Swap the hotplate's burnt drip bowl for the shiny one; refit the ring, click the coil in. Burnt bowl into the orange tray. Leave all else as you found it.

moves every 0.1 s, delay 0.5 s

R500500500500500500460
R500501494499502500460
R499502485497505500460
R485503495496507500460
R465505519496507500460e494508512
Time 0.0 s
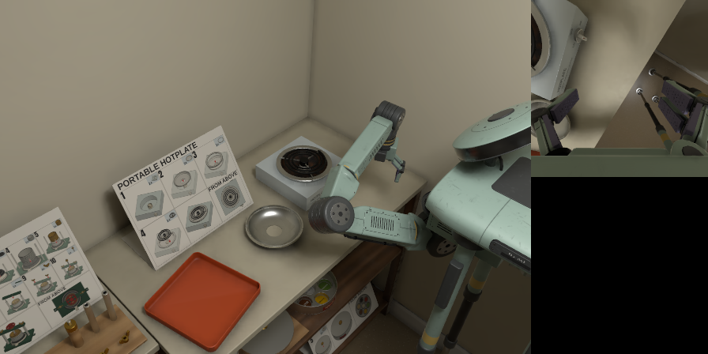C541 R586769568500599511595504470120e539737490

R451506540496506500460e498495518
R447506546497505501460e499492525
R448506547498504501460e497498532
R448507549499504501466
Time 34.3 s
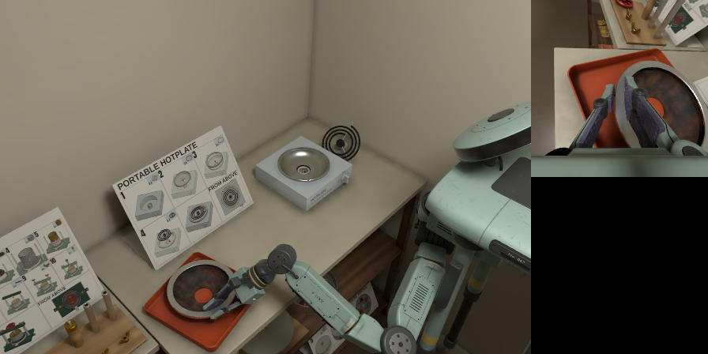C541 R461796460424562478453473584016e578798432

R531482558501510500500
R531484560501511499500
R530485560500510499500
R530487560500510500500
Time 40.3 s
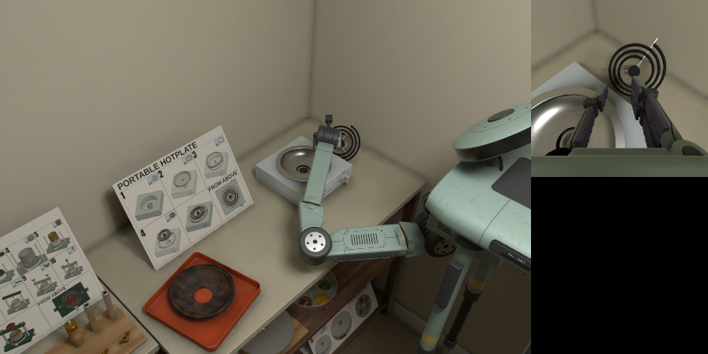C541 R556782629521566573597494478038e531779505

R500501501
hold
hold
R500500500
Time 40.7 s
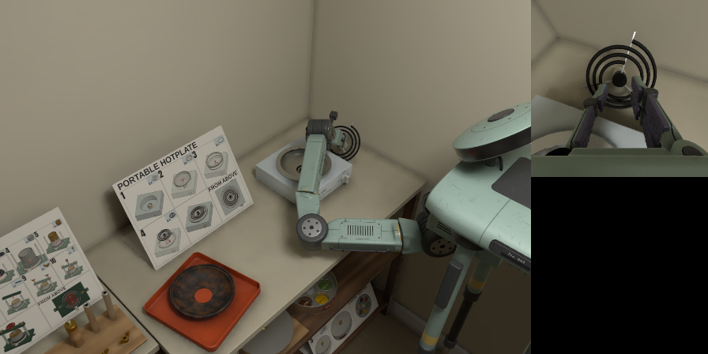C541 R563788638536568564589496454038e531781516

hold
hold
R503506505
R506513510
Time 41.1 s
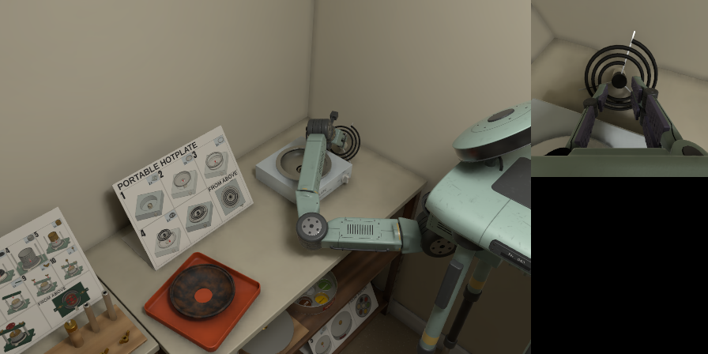C541 R563789639536568564589496454038e531781516

R507516513
R507515513
R505511510501500500500
R504508507
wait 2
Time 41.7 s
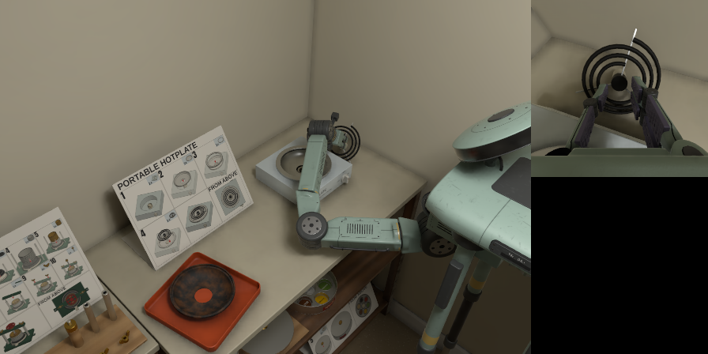C541 R565793642536568564589496454038e532783519

hold
R500500500500500500462
hold
hold
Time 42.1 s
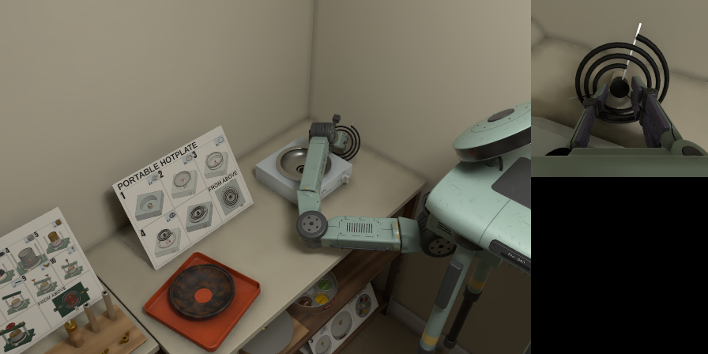C541 R566796645536568564589496454038e532785521

hold
hold
hold
hold
hold
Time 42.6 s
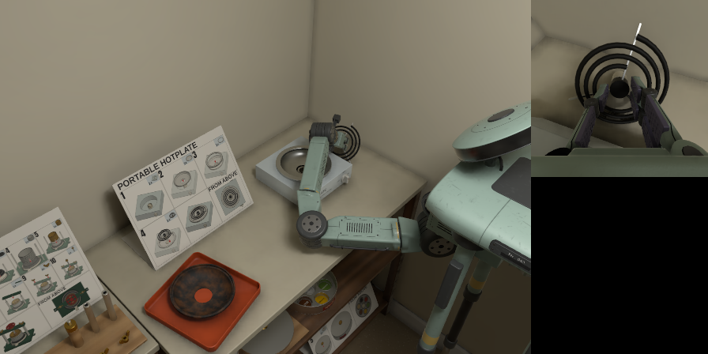C541 R567796645536568564589496454033e532785521

hold
hold
R500486500
R499470499
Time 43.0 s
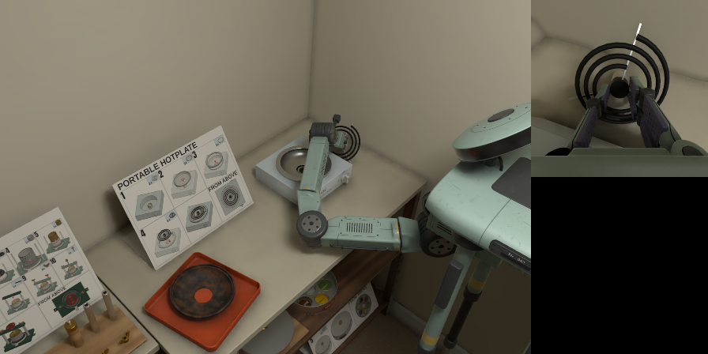C541 R567796645536568564589496454031e532785521

R497452497499500501500
R494441494498500502500
R487437488495500503500
R480442481492500505500
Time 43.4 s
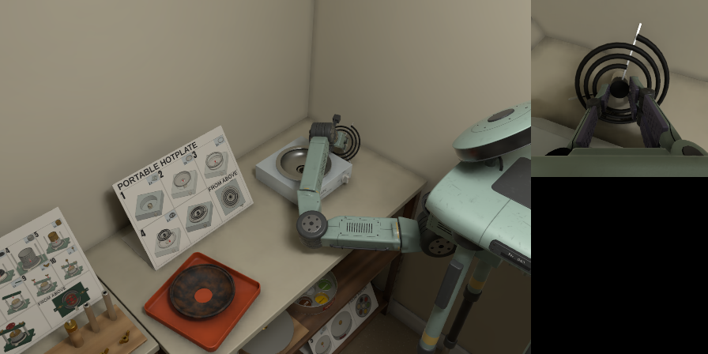C541 R566795645536568564589496454031e532784521

R470449473487501507500
R463460466483501510500
R457478461479501513500
R454494457476501515500
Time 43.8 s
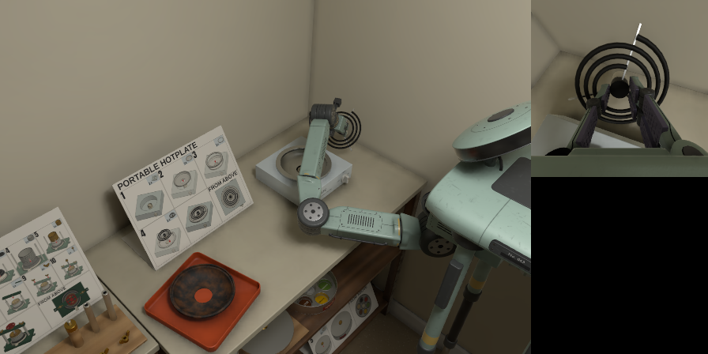C541 R565776643535570562589497454031e532773524

R456512458473501515500
R462526463474501515500
R471535471478501513500
R480536480484501510500
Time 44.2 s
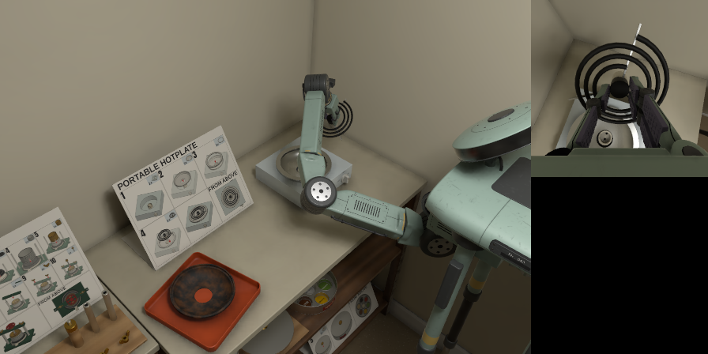C541 R552757632526585546589498454031e534753525

R488527488490500506500
R495514495
R499504499499500500500
hold
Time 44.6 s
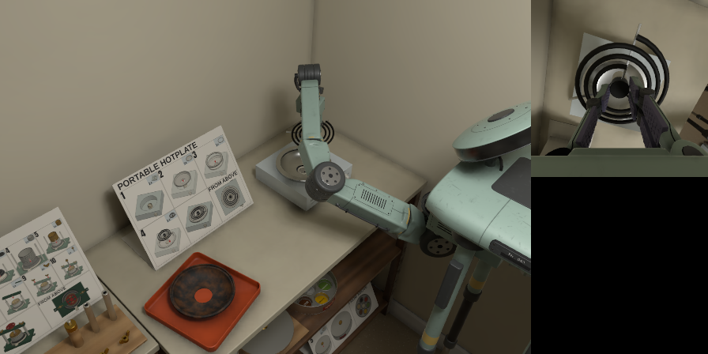C541 R534765614505599509588500452031e539740526

hold
hold
hold
R501509500
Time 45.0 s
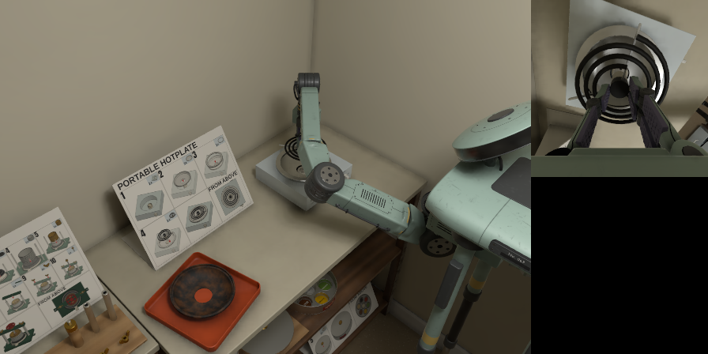C541 R531772611500600501588500452031e538741526

R501518499
R500521499499500500500
R500518500
R500514500
R500509500
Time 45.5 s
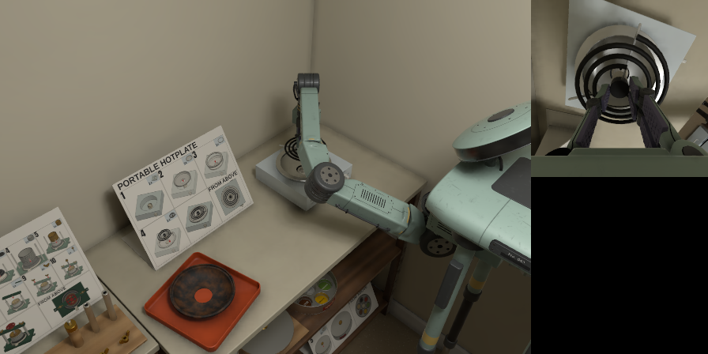C541 R531774611500600501588500452031e538742526

R500507500e500497496
R500507500e501494496
Re501495497
hold
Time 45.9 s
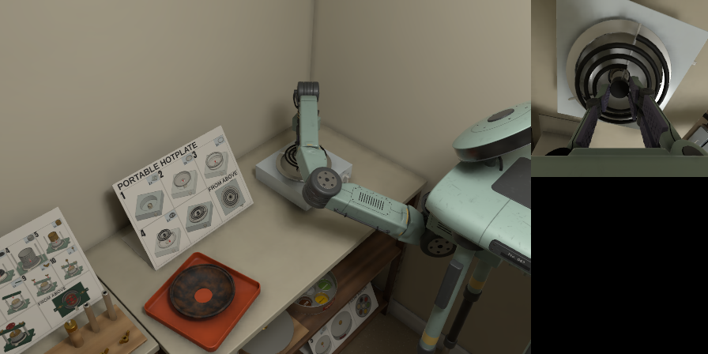C541 R531781611500600500588500452031e536745525

hold
hold
R500503500
R500507500
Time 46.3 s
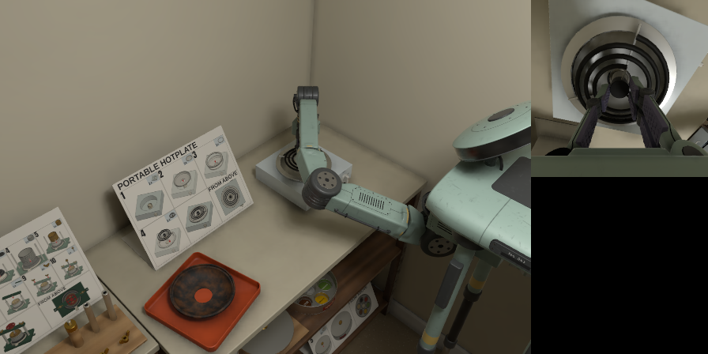C541 R531785611500600500588500452031e536745524

R500509499
R500509500
R500512500
R500514500
hold
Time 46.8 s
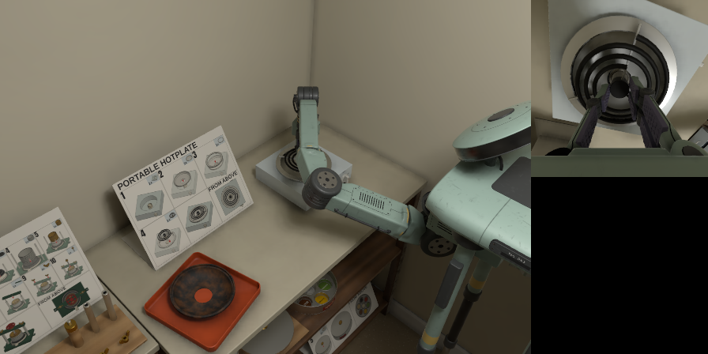C541 R531785611500600500588500452031e536745524

hold
hold
R500508500
R500504500
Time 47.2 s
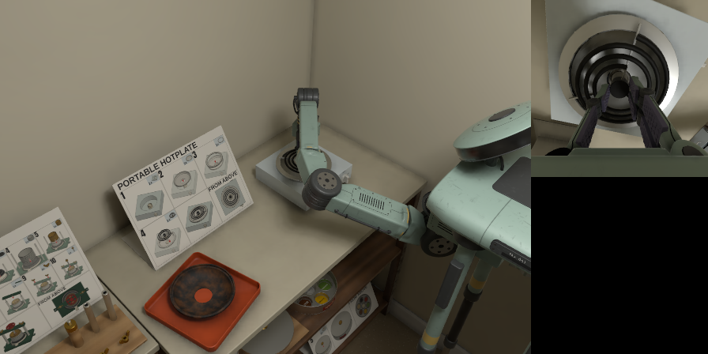C541 R531786611500600500588500452031e536745523

R500500500
R500498500
R501497500
hold
hold
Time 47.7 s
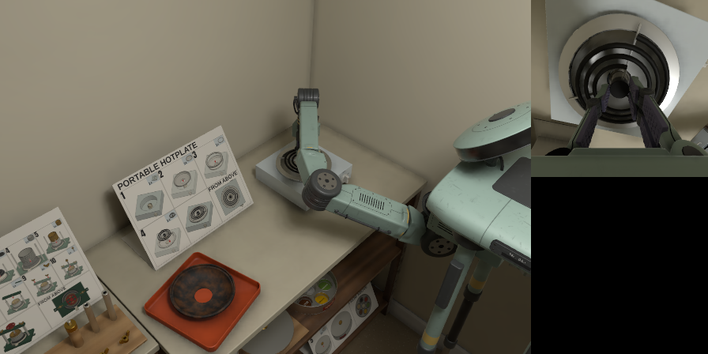C541 R531786611500600500588500452031e536745523

R500498500
R500499500500500499511
hold
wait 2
R500499500499500500528
